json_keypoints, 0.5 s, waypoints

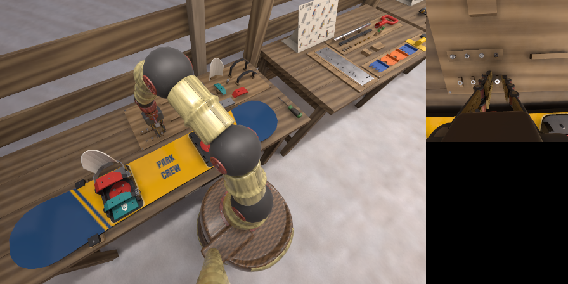R 634 85 24, 1 0 -100, -8 -100 0, 24. Base. Camera 32 154 867, 38 -28 -88, -59 -81 0
{"arm": {"points": [633.3, 85.4, 144.2, 636.0, 107.0, 24.1, 632.6, 63.0, 24.3]}, "base": [0.0, 0.0, 0.000]}

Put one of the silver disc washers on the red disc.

{"arm": {"points": [633.0, 84.6, 144.5, 634.8, 94.3, 24.5, 633.3, 74.2, 24.5]}}
